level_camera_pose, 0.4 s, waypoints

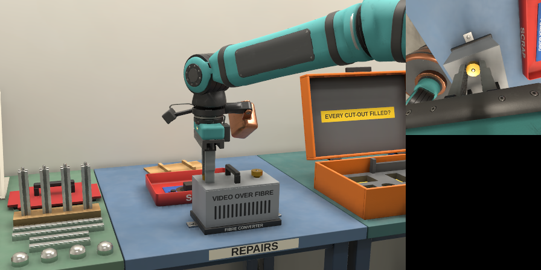R 12 339 1070, 0 100 0, -17 0 99, 23. Camera 454, 0 23 97, 100 0 0
R503585517500600500483500599023

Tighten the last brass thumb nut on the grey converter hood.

R503585517500600500553500585000
